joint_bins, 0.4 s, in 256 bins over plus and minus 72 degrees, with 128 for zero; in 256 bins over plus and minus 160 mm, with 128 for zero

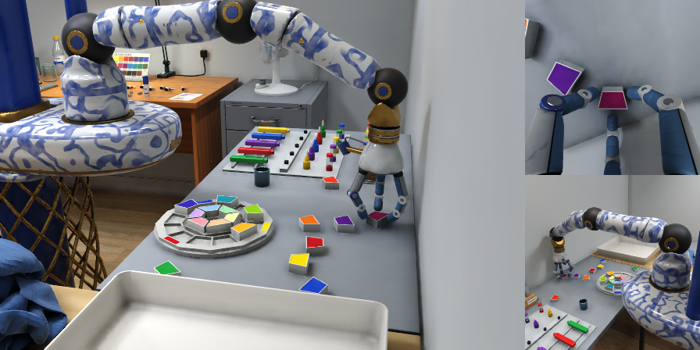R joints -4 77 -20 43 22 63 -41, 693 -32 808, -1 0 -100, 86 51 -1, 46, tips 0 -31 147, 27 16 147, -27 16 147. Torso joints 574. Base. Camera 716 -1038 1253, -24 91 -35, 97 25 -1

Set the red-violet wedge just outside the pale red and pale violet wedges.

128 129 128 127 128 128 128 65 128 130 127 125 126 127 132 127 127 128 128 128 128
